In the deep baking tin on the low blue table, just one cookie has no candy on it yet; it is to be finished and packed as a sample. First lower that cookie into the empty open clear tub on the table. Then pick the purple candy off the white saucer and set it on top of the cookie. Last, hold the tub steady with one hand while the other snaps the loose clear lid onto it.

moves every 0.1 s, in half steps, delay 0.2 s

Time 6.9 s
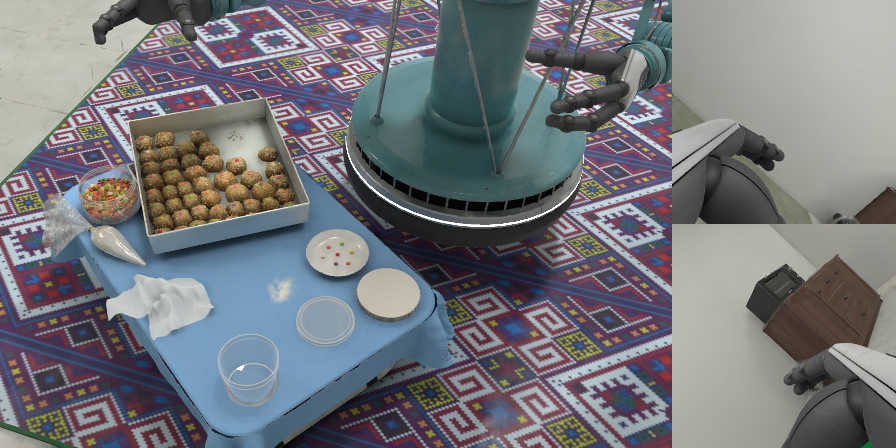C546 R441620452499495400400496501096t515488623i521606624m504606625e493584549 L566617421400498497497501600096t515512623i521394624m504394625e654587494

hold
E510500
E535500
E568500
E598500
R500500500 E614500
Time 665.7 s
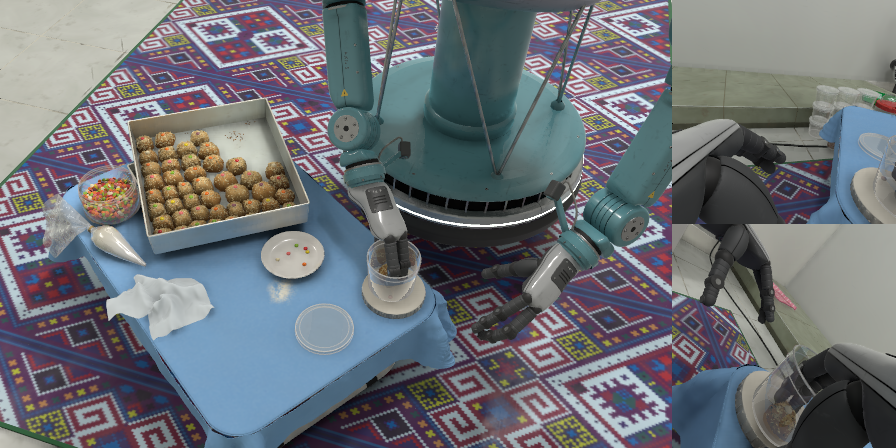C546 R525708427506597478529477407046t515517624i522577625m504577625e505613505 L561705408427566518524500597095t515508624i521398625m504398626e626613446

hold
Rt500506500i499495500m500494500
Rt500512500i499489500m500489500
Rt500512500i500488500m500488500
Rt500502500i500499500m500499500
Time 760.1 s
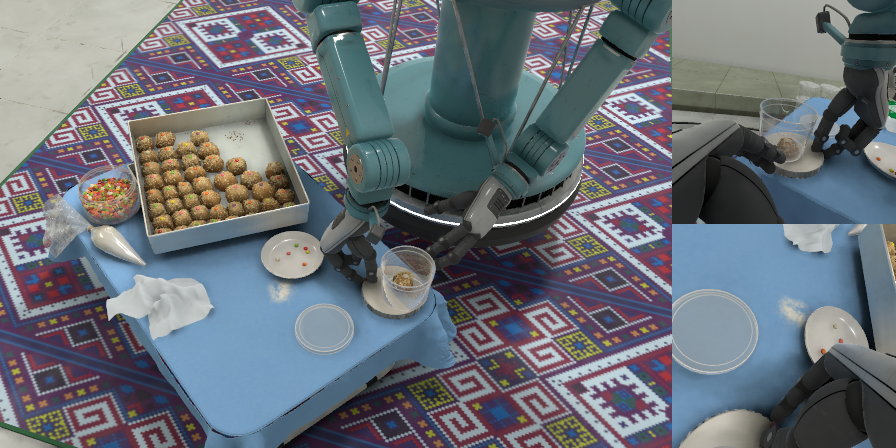C546 R516709423542589486415545529001t515535625i516558625m506543574e499614479 L543705442423563510513499599095t515508624i521398625m504398626e614613472

R500498497
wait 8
R500502503
hold
hold
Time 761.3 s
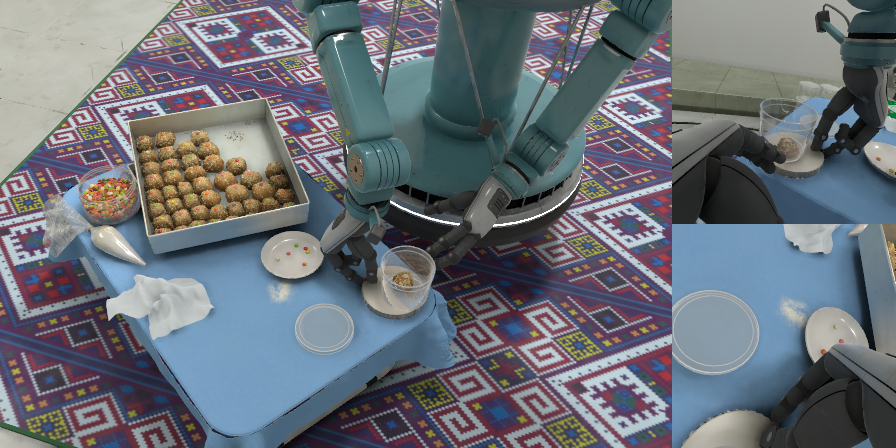C546 R516709422542589486415545529001t515535625i516559626m506543574e499614479 L543705442423563510513499599095t515508624i521398625m504398626e614613472

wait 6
R499500498
hold
hold
hold
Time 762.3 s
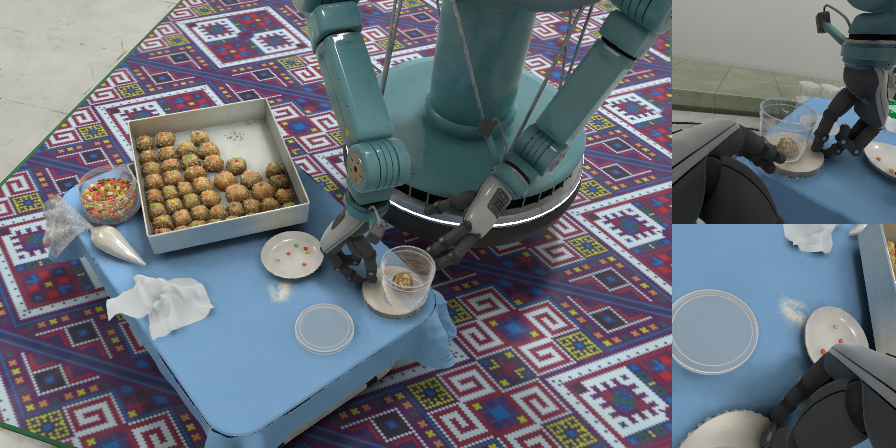C546 R515709422542589486415545529001t515535625i516558626m506543574e499614479 L543705442423563510513499599095t515508624i521398625m504398626e614613472

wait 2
Rt500503499i500498499
Rm500500499
Rm500500498
Rt500499500i500501500m500500501
Rt500501500i500501500m500501500
Rm500500499
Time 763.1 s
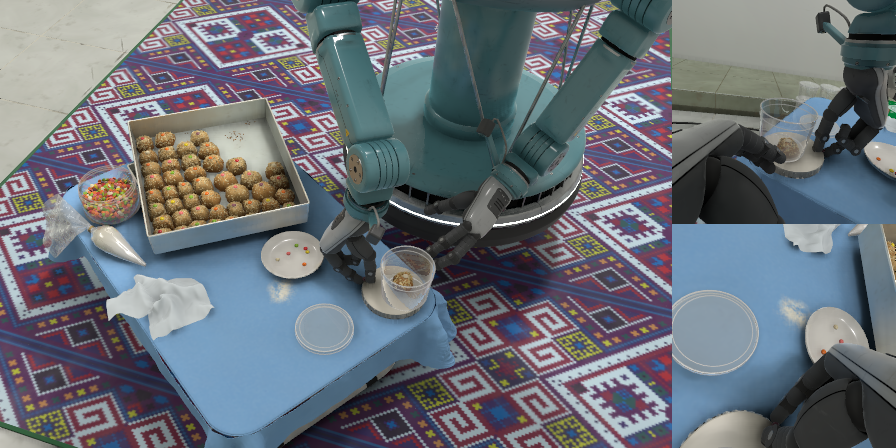C546 R515709422542589486415545529000t515537624i516557625m506543573e499614479 L543705442423563510513499599095t515508624i521398625m504398626e614613472

Rt500501500
hold
Rm500500499
hold
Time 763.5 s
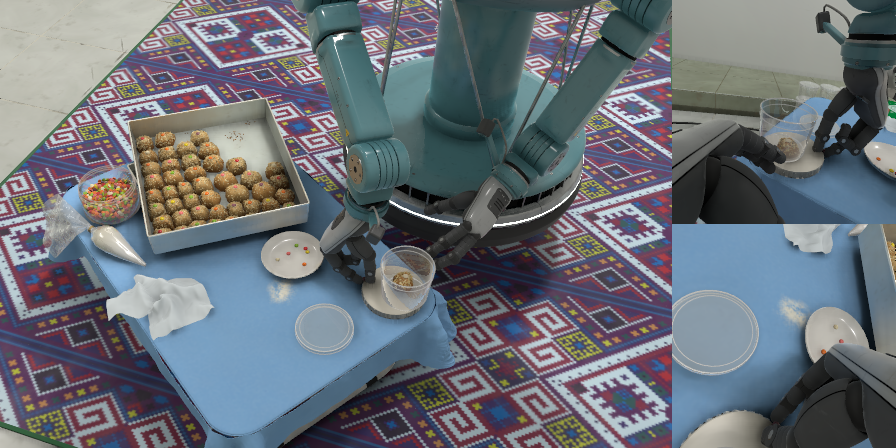C546 R516709422542589486415545529000t515537624i516557625m507544572e499614479 L543705442423563510513499599095t515508624i521398625m504398626e614613472

hold
hold
hold
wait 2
Rm500500499
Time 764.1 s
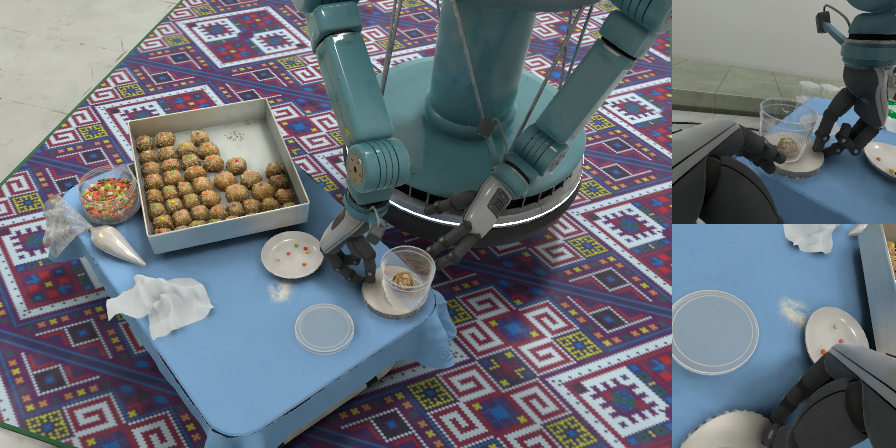C546 R516709422542589486415545529000t515537624i516557625m507544572e499614479 L543705442423563510513499599095t515508624i521398625m504398626e614613472

hold
hold
hold
hold
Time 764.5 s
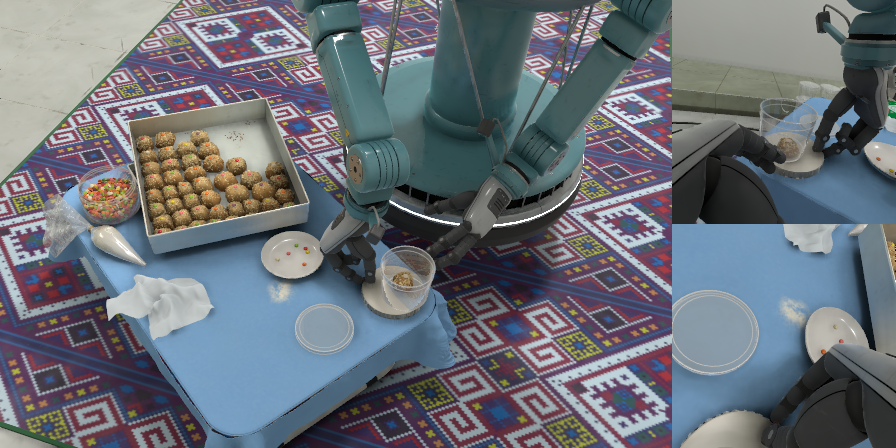C546 R516709422542589486415545529000t515537624i516557625m507544571e499614479 L543705442423563510513499599095t515508624i521398625m504398626e614613472

hold
hold
hold
hold
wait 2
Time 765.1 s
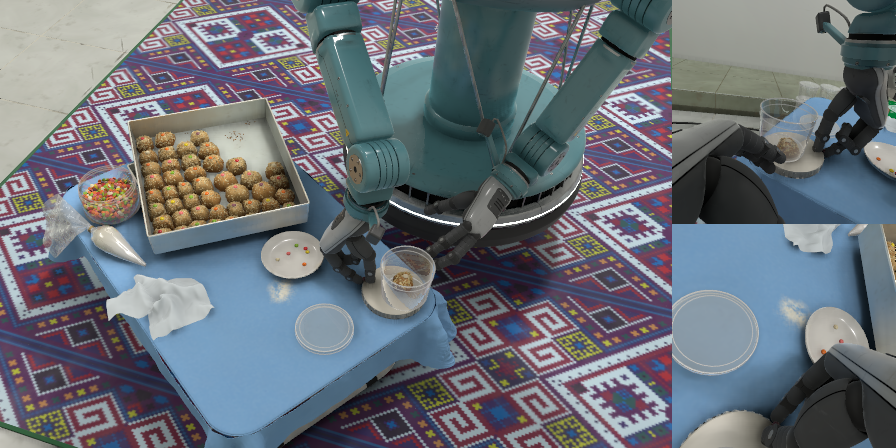C546 R516709422542589486415545529000t515537624i516557625m507544571e499614479 L543705442423563510513499599095t515508624i521398625m504398626e614613472

hold
hold
hold
R501498502
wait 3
Rt500503500i500498501m500500503
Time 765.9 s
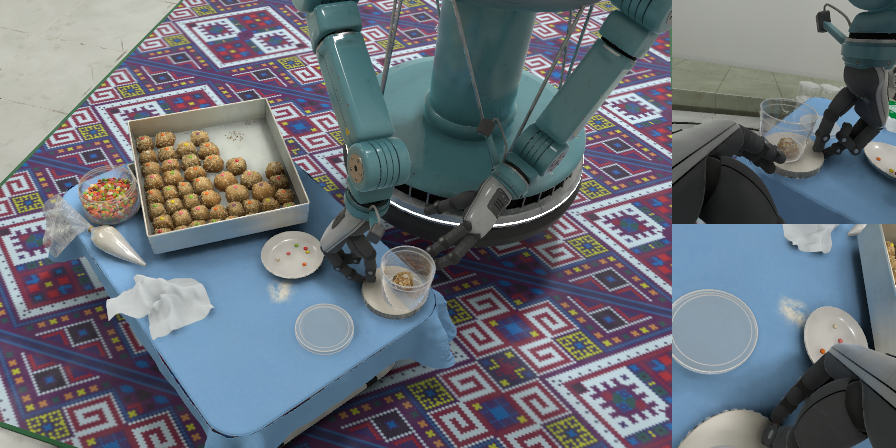C546 R516709423542589486415545529000t515537624i516557625m507544571e499614480 L543705442423563510513499599095t515508624i521398625m504398626e614613472

hold
Rt500503501i500497501
Rt500499500i500498500
Rt500502499i500497499m500500499
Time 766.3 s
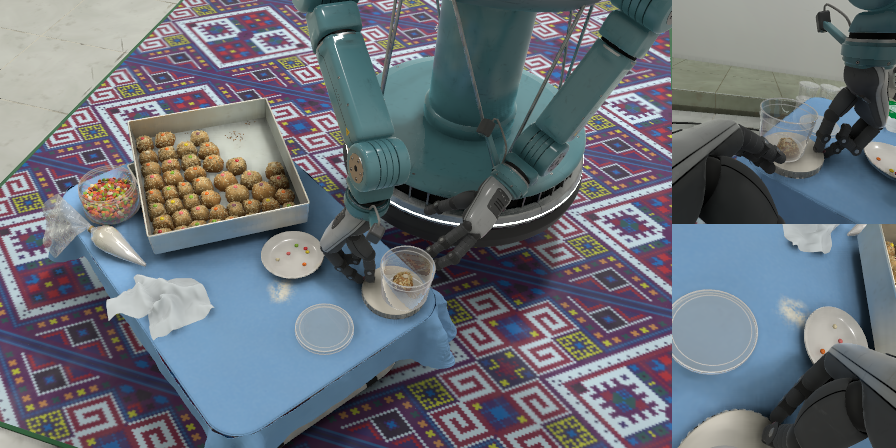C546 R516709423542589486415545529000t515539624i516556626m507544574e499614480 L543705442423563510513499599095t515508624i521398625m504398626e614613472

Rt500503499i501496499
R500500500m500500498
hold
hold
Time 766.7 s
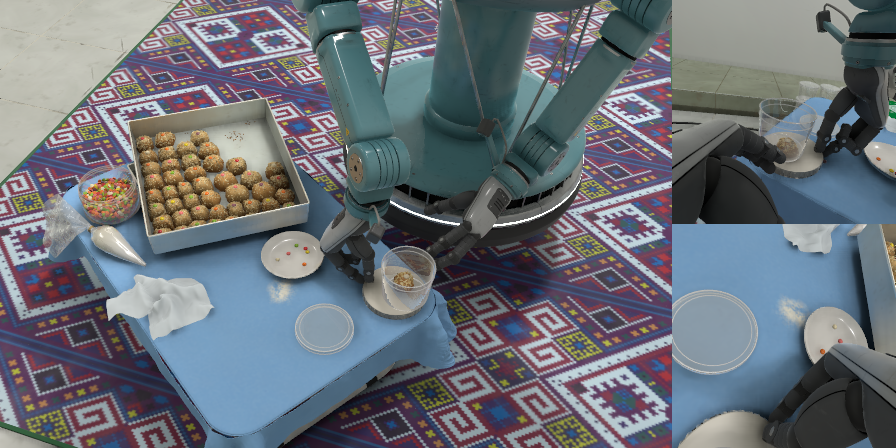C546 R516709423542589486415545529000t515540624i517554626m507544573e499614480 L543705442423563510513499599095t515508624i521398625m504398626e614613472

R498500501t500499500i500500499
R498498501499502498500t500496500i499504500m500500501
R496496501t500493500i499507500m500500502
R496494501
R494490502
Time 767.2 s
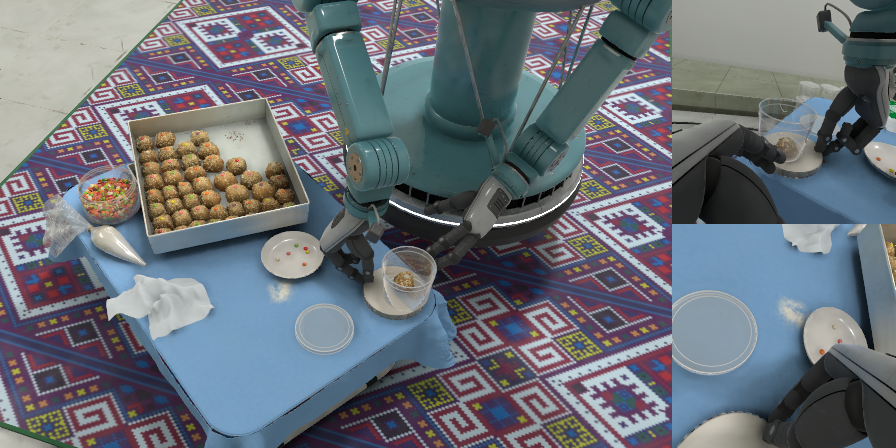C546 R515709423543589485416546529000t515539624i516555625m507544572e499614481 L543705442423563510513499599095t515508624i521398625m504398626e614613472

R495488504
R497492502
hold
hold
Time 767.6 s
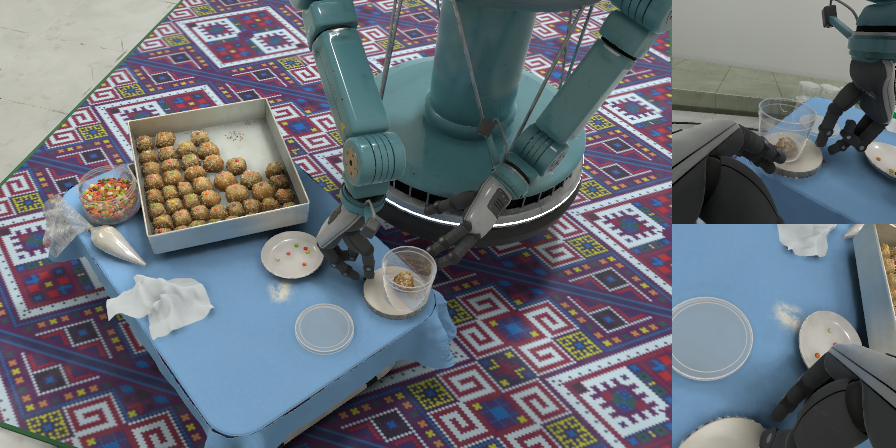C546 R514707423543589485416546529003t515534624i516560625m507544574e498614483 L543705442423563510513499599095t515508624i521398625m504398626e614613472

R498500501500498500500
R497498500501496502500
R496496501501494502500
R493496500501492502500
R490496503501488504500
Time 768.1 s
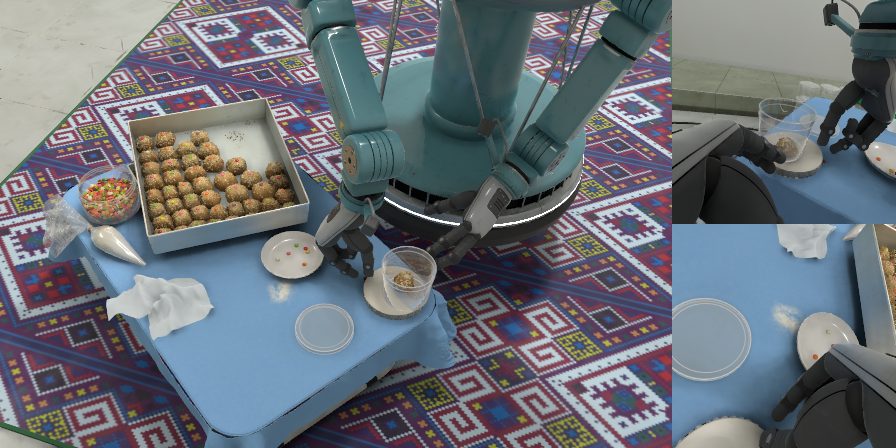C546 R514706423543589486415545528003t515534624i516560625m507544574e497614483 L543705442423563510513499599095t515508624i521398625m504398626e614613472

R490494503501484504500
R488492504501482504500
R486492505500480507500
R485492503501480509500
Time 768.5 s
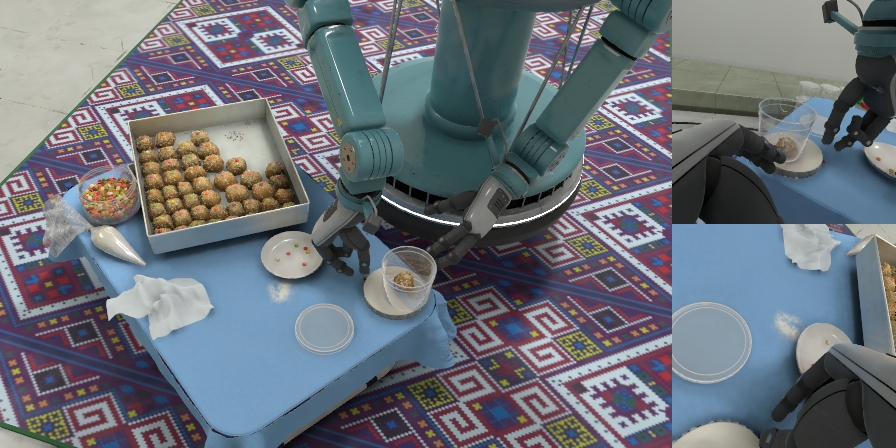C546 R512705424542590491412543520003t515534624i516560625m507544574e495614484 L543705442423563510513499599095t515508624i521398625m504398626e614613472

R485490503500478507500
R485490503500476507500e475498503
R486492505501474509500
R488492501498472511500
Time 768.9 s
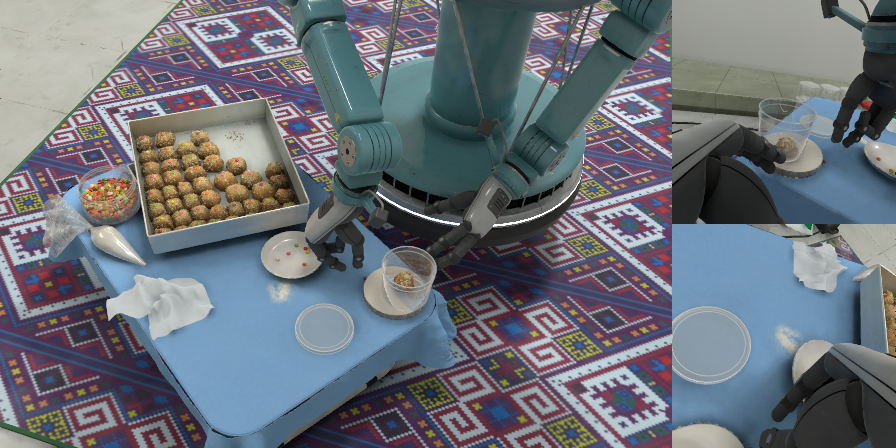C546 R508703425537593497407537506003t515534624i516560625m507544574e491614485 L543705442423563510513499599095t515508624i521398625m504398626e614613472

R490494503495468514500
R491494504493466515500
R494496505493464515500
R495496504495466516500
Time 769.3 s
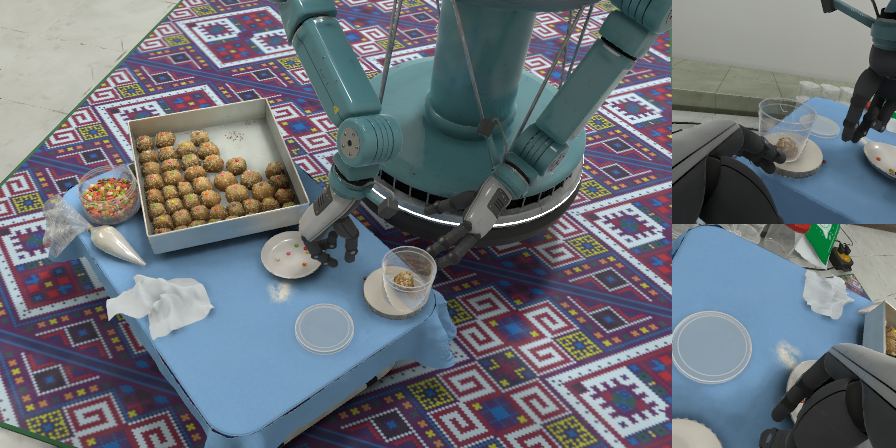C546 R506702426529596503406529484003t515534624i516560625m507544574e487613487 L543705442423563510513499599095t515508624i521398625m504398626e614613472

R497498502493466515500
R498498501493468515500
R497500502493470515500
R498500501494472512500
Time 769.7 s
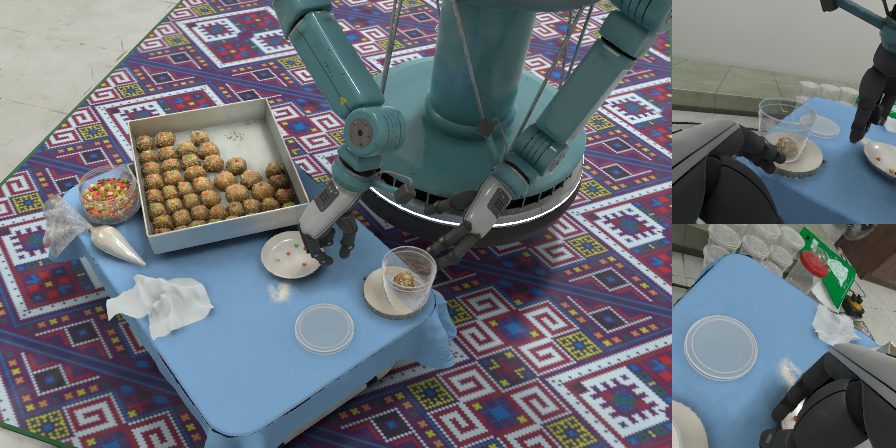C546 R504701427517598504410517460003t515534624i516560625m507544574e485613489 L543705442423563510513499599095t515508624i521398625m504398626e614613472

R500500503495472511500e482498503
R500500503495476511500
R498500501495478511500
R498498501496482508500
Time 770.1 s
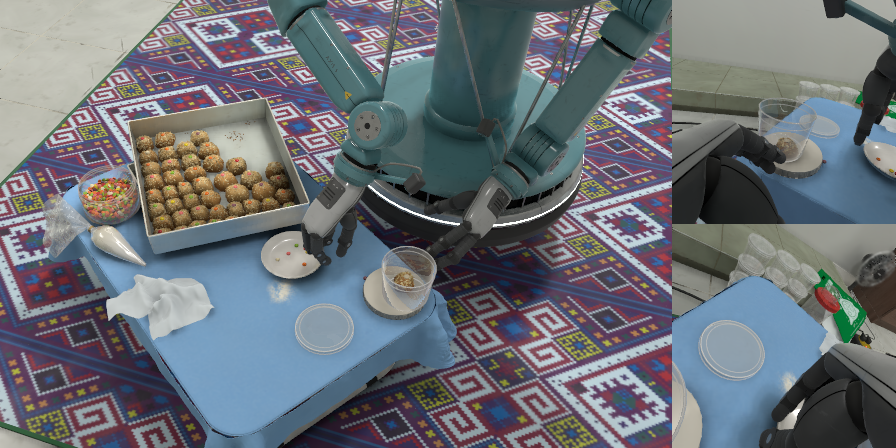C546 R503701427507600503419507441003t515534624i516560625m507544574e482613490 L543705442423563510513499599095t515508624i521398625m504398626e614613472

R498500501498486507500
R500500500498490504500
hold
R500500500500498500500
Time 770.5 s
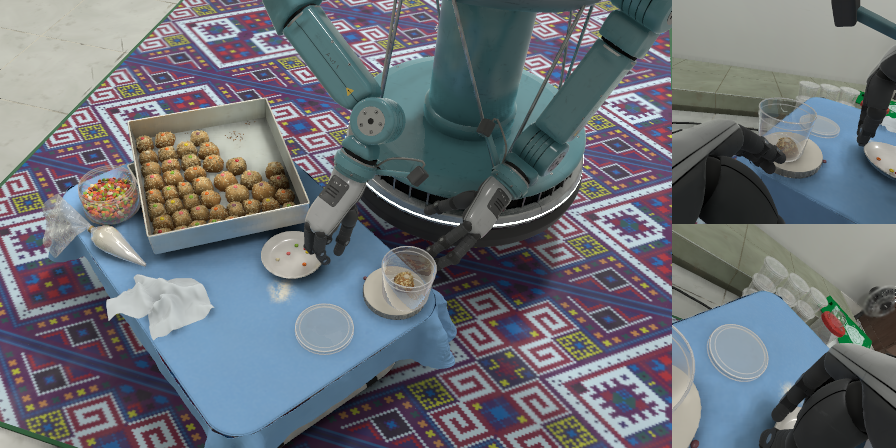C546 R503701427501600501427501432003t515534624i516560625m507544574e481613491 L543705442423563510513499599095t515508624i521398625m504398626e614613472

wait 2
Ri500501500
Rt500495502i499507502
Rt499481503i498522503
Rt500466501i499535500
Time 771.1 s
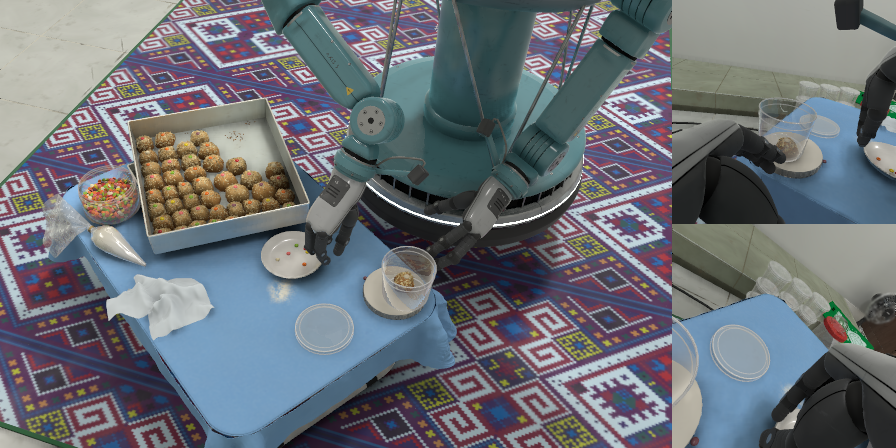C546 R503701427501600501428501431003t515534624i516560625m507544574e481612491 L543705442423563510513499599095t515508624i521398625m504398626e614613472

Rt500461498i500537497
Rt500470496i501526495
hold
hold
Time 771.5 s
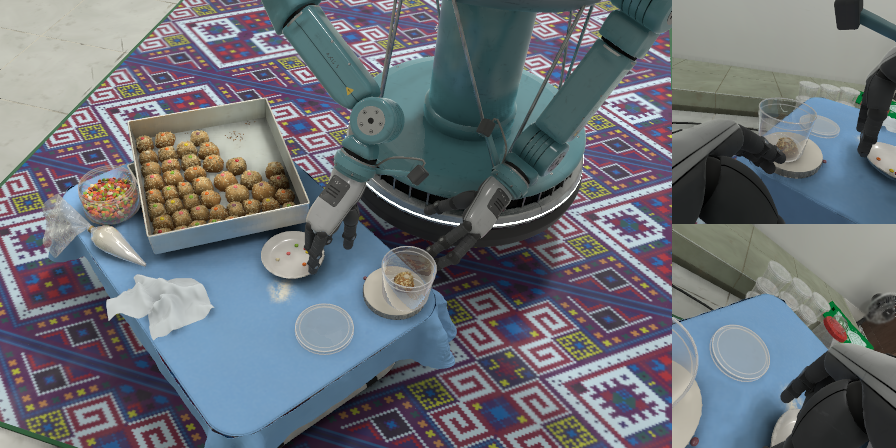C546 R503701427501600501428501431058t515498626i514598626m507544574e481612491 L543705442423563510513499599095t515508624i521398625m504398626e614613472

hold
Rt501502501i500498501
R503500500498498501500t501508501i500493500
R506502501498496501500t500511501i500489500
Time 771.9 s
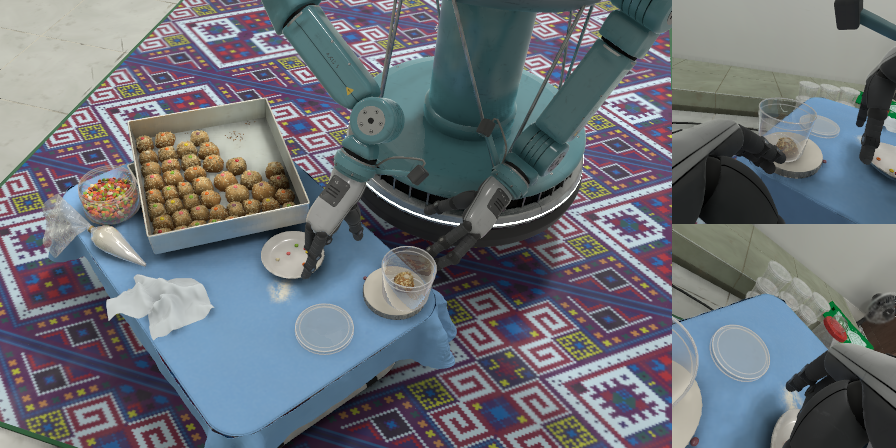C546 R503701427501600501428501431070t515488623i515601625m507544574e481612491 L543705442423563510513499599095t515508624i521398625m504398626e614613472

R508502501500496500500t500513501i500490497
R510502500501496502500i500490490
R511502502500494503500i501488482
R511504502500492503500t500501498i501490485
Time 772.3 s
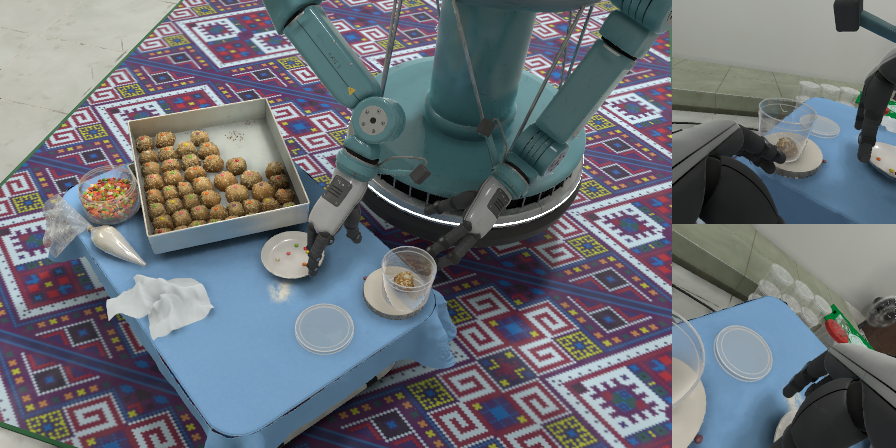C546 R504701427500600500430500429051t515501626i515589624m507544574e481613490 L543705442423563510513499599095t515508624i521398625m504398626e614613472

R511504502501492502500t500504494i501490491
R513504501500492500500t500509487i501490498
R514504502498492501500t500511483i501489500
R514504502500494503500t500510486i501488500
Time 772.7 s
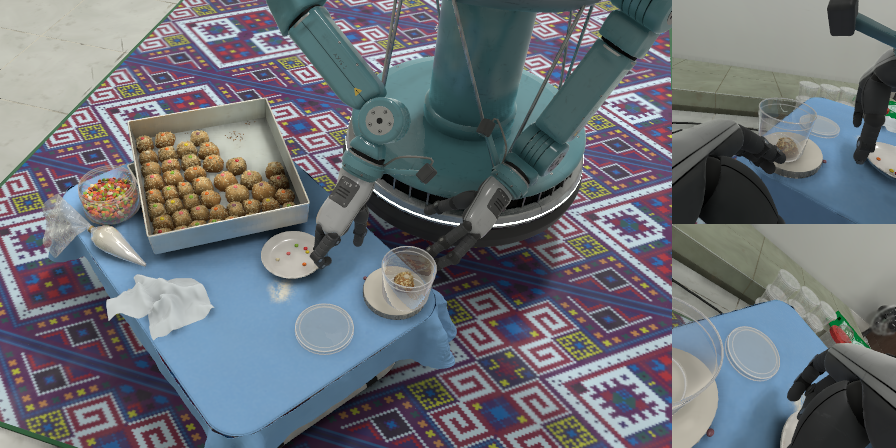C546 R507702428498600500434499425038t516506623i516575608m507544574e482613490 L543705442423563510513499599095t515508624i521398625m504398626e614613472

R516504501500494503500t501510492i501493500
R513504501500492503500t502509497i501495500
R511504502t502512499i501496500
R510502500500494500500i500497500
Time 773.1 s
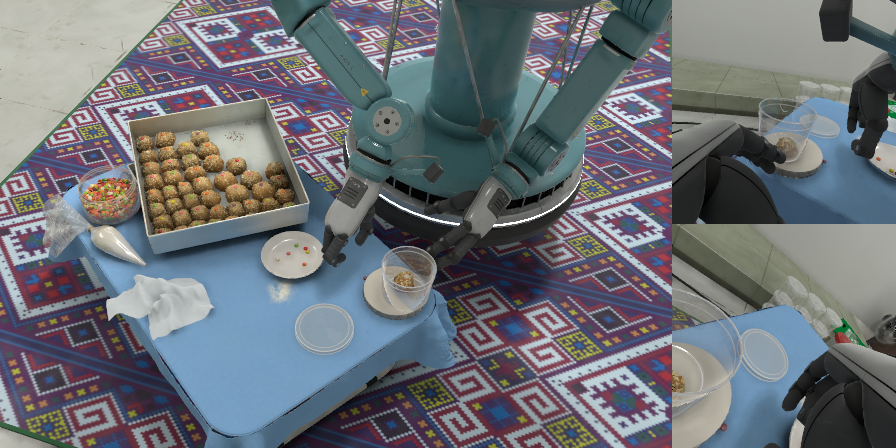C546 R510703428497600500438498422019t516519607i518563608m507544574e484613490 L543705442423563510513499599095t515508624i521398625m504398626e614613472

R508502501t500509500
R506502501500496500500t500501500i500497499
Rt500504497i502492495m500500498
R503502500t500501500i500501500m500500501
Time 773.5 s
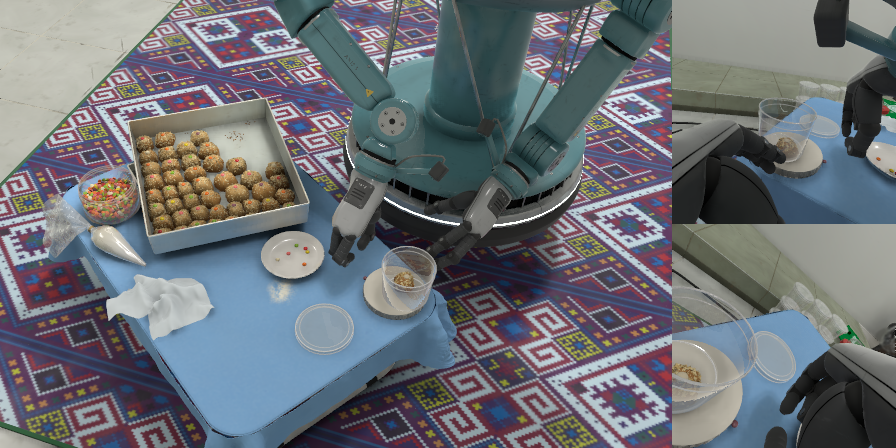C546 R512704428496600499441497420006t517531607i518560608m507544574e485613490 L543705442423563510513499599095t515508624i521398625m504398626e614613472

R502502499t500503500i499502501
R505504496t501503500i500500501m500500501
R506506495t500502501i499502501
R508508494
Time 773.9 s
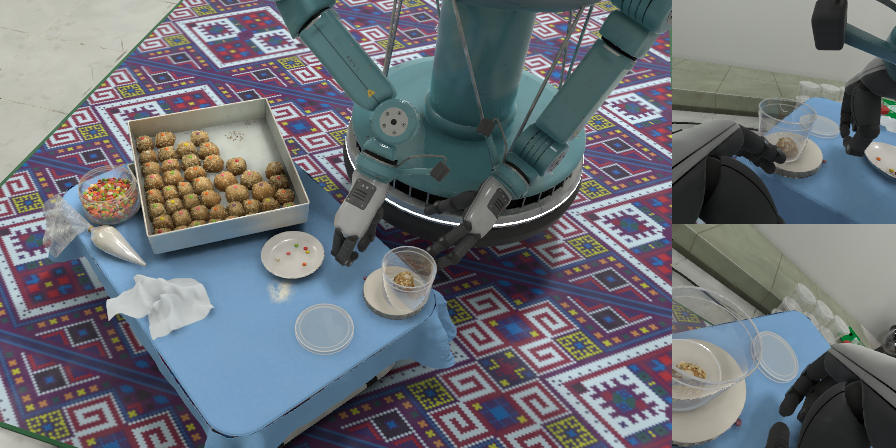C546 R512704428496600499441497419003t517533606i518559607m507544574e486614489 L543705442423563510513499599095t515508624i521398625m504398626e614613472

R506510495
R508510494i500501500
R506512495
R505514496
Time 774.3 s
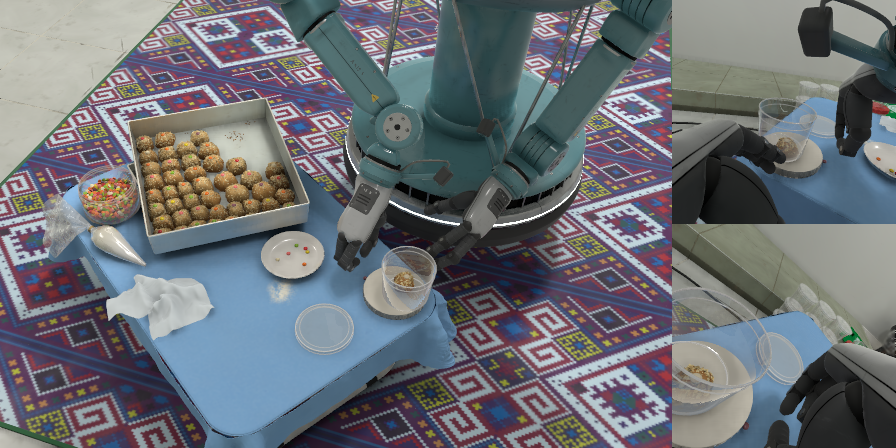C546 R514706427496600499441497419002t518535607i518560608m507544574e489614487 L543705442423563510513499599095t515508624i521398625m504398626e614613472

R505514496
R503514498
R500514500
R500512500
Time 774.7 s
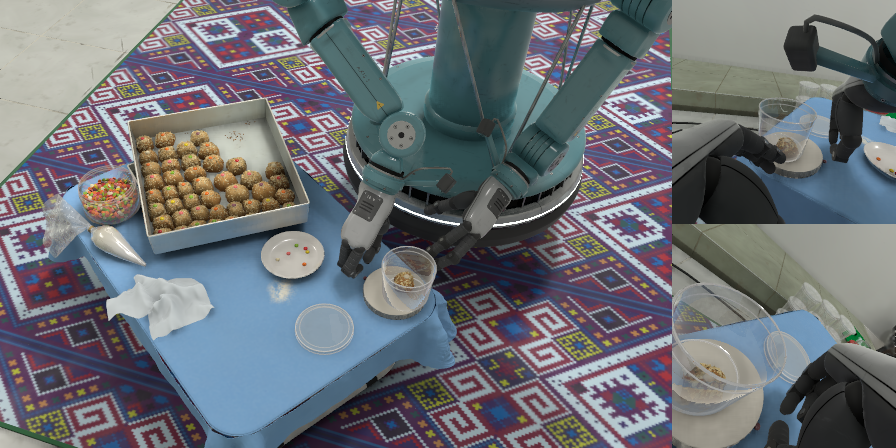C546 R515709426496600499441497419002t518535607i518560608m507544574e492614485 L543705442423563510513499599095t515508624i521398625m504398626e614613472

R500510500
R500508500
R500506500
hold
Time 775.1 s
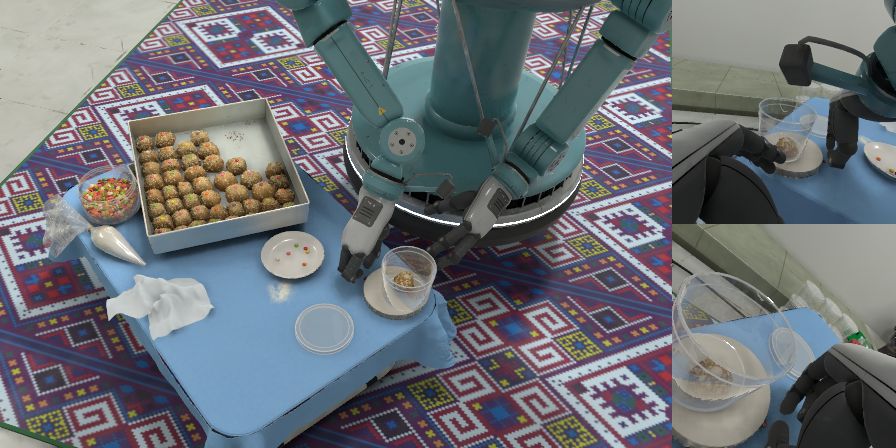C546 R515711426496600499441497419002t518535607i518560608m507544574e493614484 L543705442423563510513499599095t515508624i521398625m504398626e614613472

hold
hold
R502504499
R502508499
R502510499
